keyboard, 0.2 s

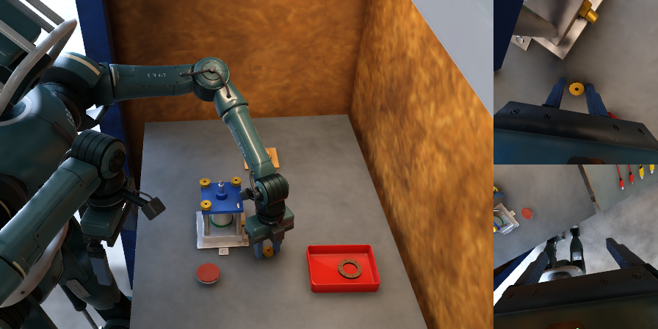R -205 740 627, 0 100 0, -17 0 -98, 110. L 68 1090 927, -1 100 0, 88 1 48, 39. Base. Camera 1105, 1 66 75, 100 -2 0

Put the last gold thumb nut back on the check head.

L> f2
